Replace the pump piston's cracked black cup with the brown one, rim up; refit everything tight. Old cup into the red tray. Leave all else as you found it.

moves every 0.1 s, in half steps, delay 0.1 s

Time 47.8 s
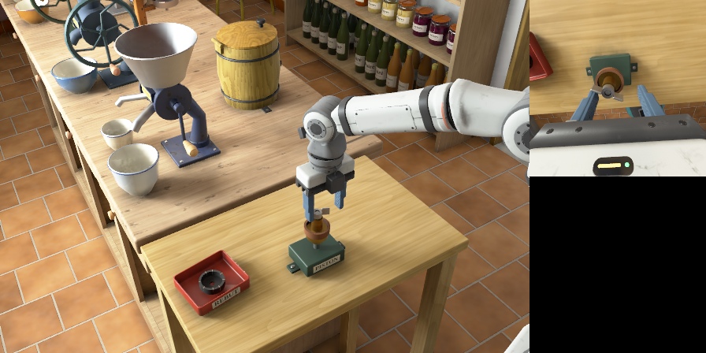C539 R522703468500600500587500549064e594617417

R530500542502506501500
R544498523502506501500
R552498496502506501500
R551500472500506500500
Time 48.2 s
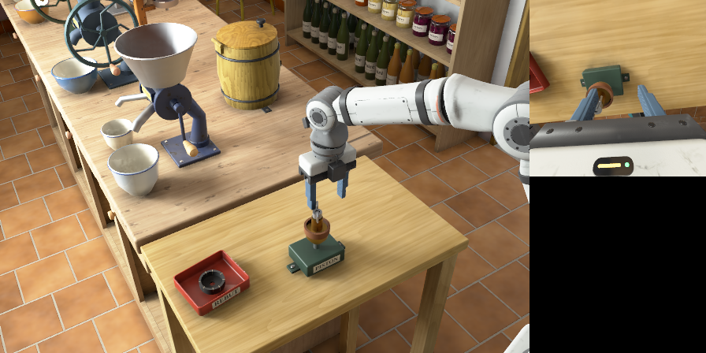C539 R526704476500600500589500546065e595617421

R538500451
R518498440500504500500
R493498442500504500500
R471500453498506499500
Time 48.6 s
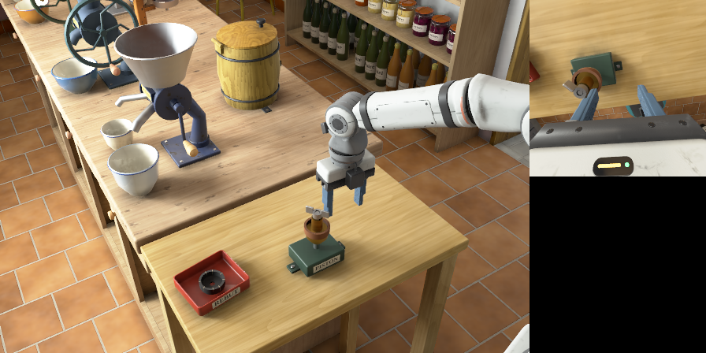C539 R533704469499600500590500543064e602613414

R454502481498504499500
R448502504500504500500
R456500529500504500500
R468500546500506500500
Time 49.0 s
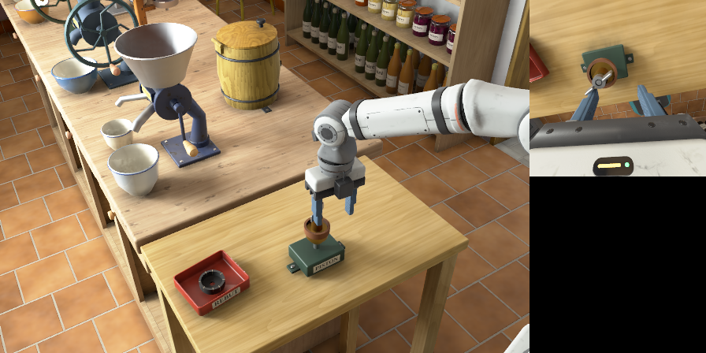C539 R526704464500600500592500539064e598614414

R489500558500506500500
R511500556500506500500
R534500538
R549500516502506501500
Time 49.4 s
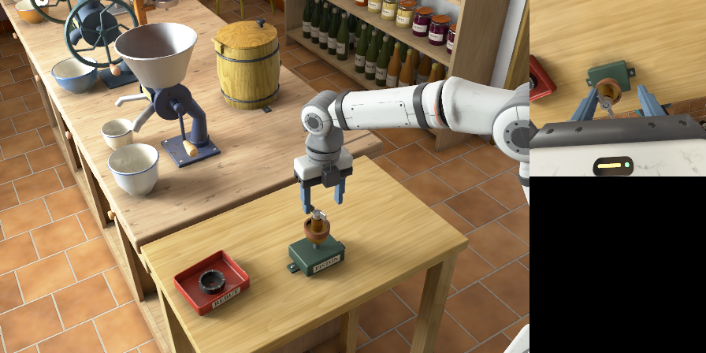C539 R523704473500600500593500536064e594618420

R553500489502506501500
R548498467500506500500
R529498446500504500500
R509498438500504500500
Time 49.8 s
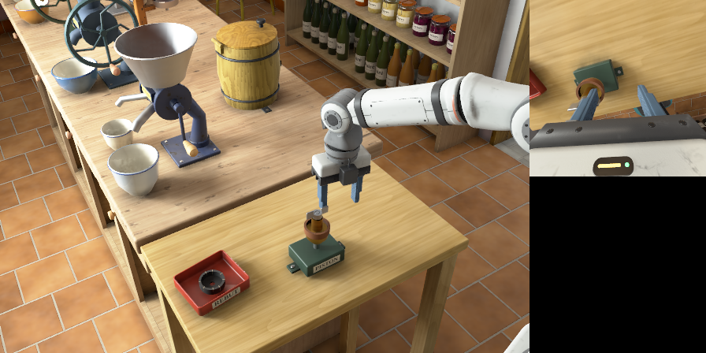C539 R532704473499600500595501532064e600615417

R486500445500504500500
R466500459498504499500
R452502486
R448500510
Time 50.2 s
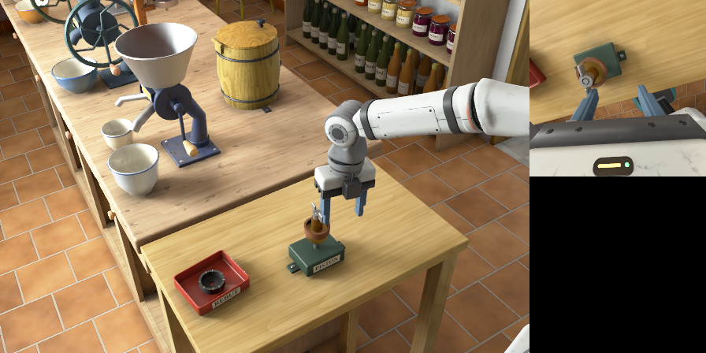C539 R530704462500600500596500529064e602613412

R457500534500500500500
R468500546500500500467
R475500524
R478500492
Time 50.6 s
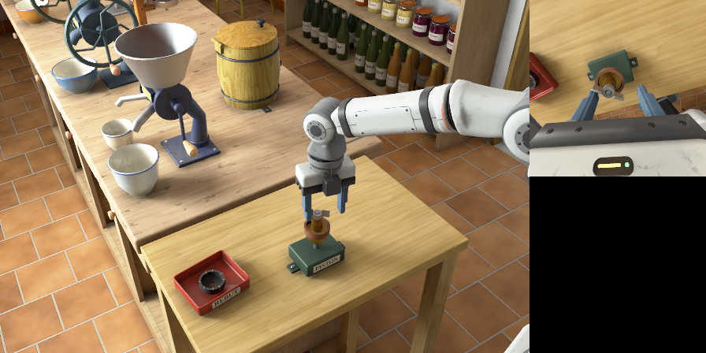C539 R522704467500600500596500529064e595617417

R485500480502500501500
hold
hold
hold
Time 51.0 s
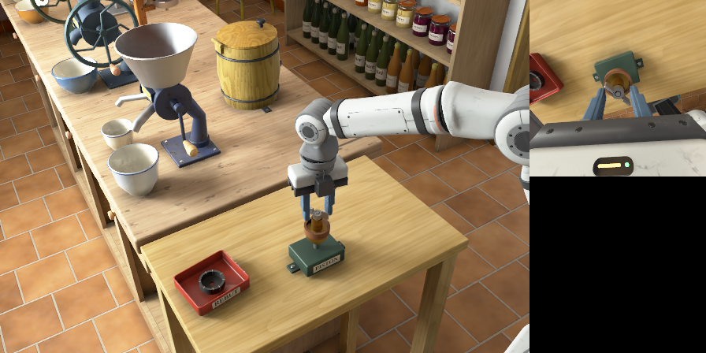C539 R519704466500600500596500529035e593617417

R501498498
hold
hold
hold
R500500500500520500479
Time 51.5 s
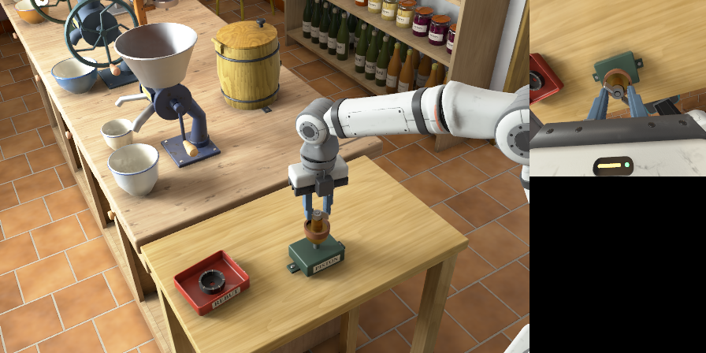C539 R519704466500600500596500529031e593617417

R500500500500540500500
R500500500500550500500
R502500501500550500500
R502500501500548500500
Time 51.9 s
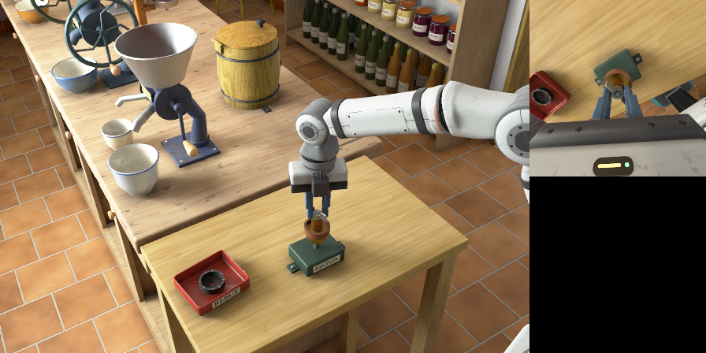C539 R519704466500600500600500503020e593617417

R502500501500548500500
R502500501500550500500
R502500501500552500500
R502500501500552500500
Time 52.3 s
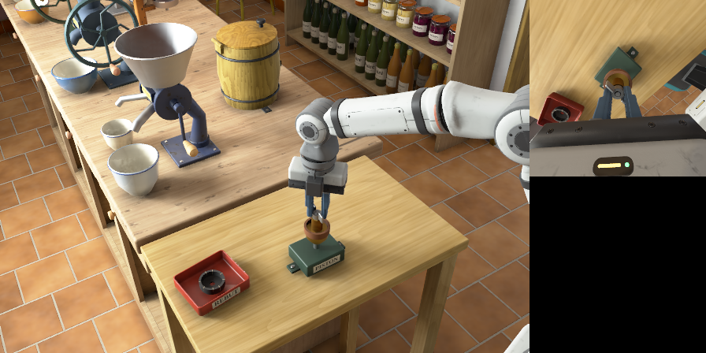C539 R519704466500600500595500470019e593617417

R502500501500550500500
R502500501501540498500
R502500501501530498500
R502500501500524500500
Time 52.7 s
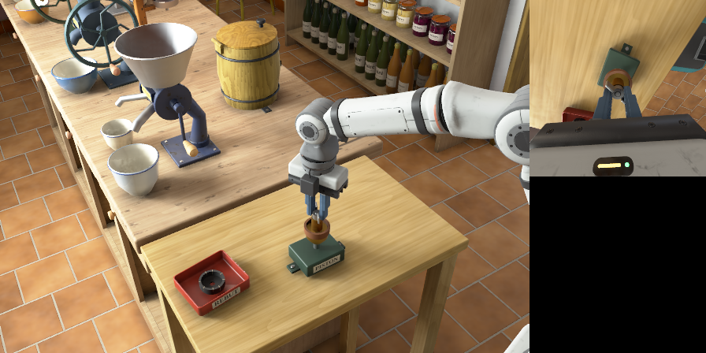C539 R519704466500600500584500445019e593617417

R500500500500498500500
hold
hold
hold
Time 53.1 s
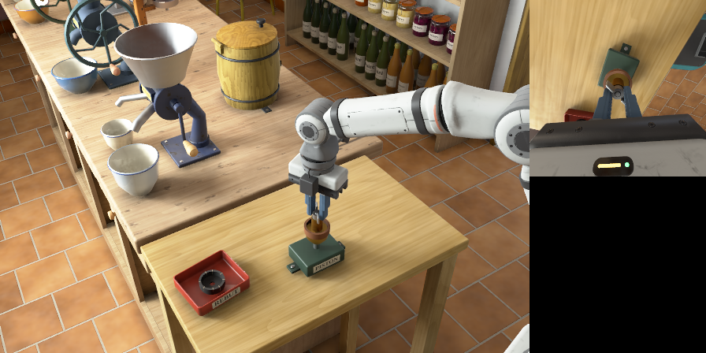C539 R519704466500600500583500444019e593617417

hold
R500500500500498500513
hold
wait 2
R500498500500500500533
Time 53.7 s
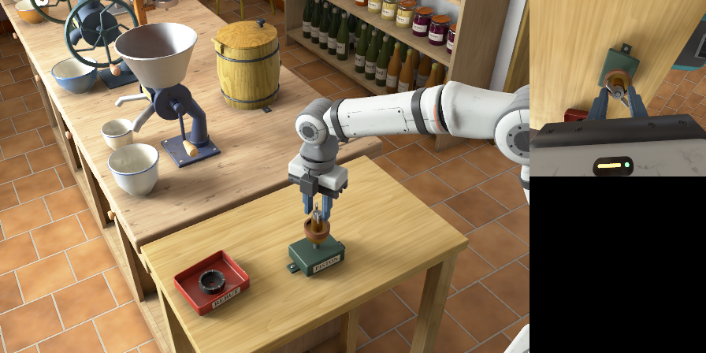C539 R519704466500600500583500444032e593617417

R500488500
R500472500
R500444500
R501420498
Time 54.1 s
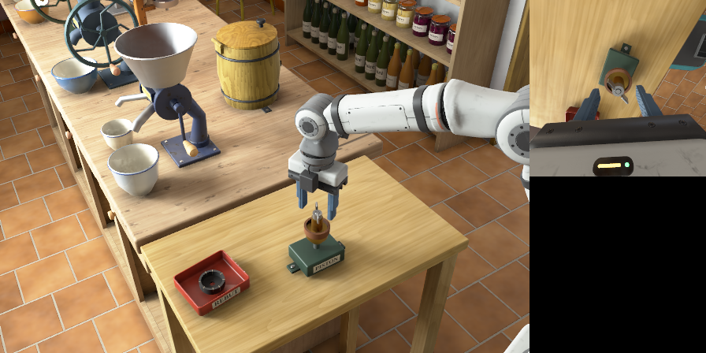C539 R519700466500600500583500444063e593617417

R501418498
R501436498
R499466502
R499486502
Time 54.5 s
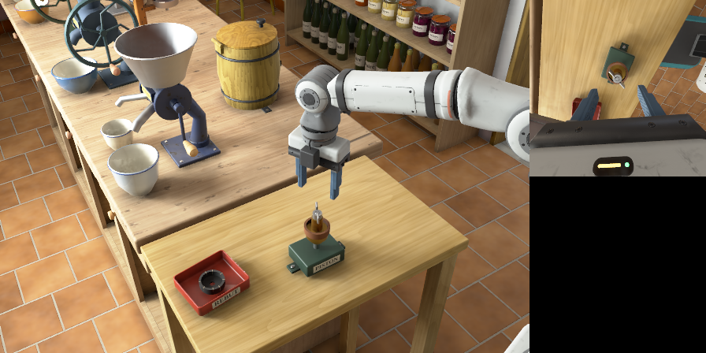C539 R519686465500600500583500444064e596615415

hold
hold
hold
hold
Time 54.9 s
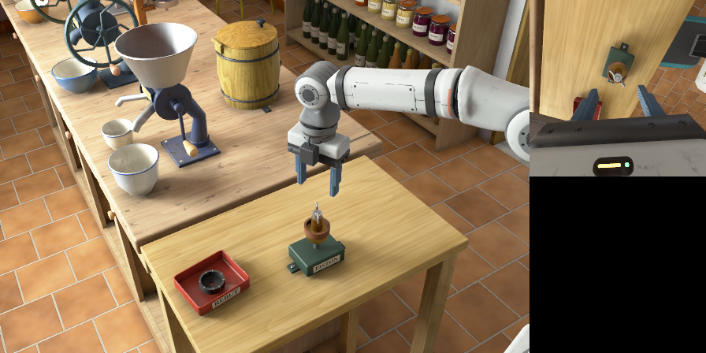C539 R519685466500600500583500444064e596615415

hold
hold
hold
hold
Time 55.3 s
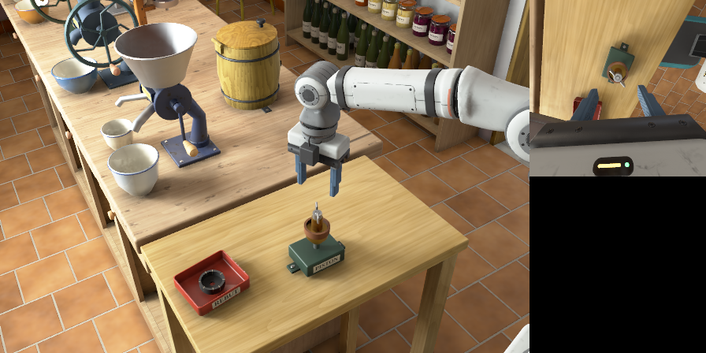C539 R519685466500600500583500444064e596615415

done
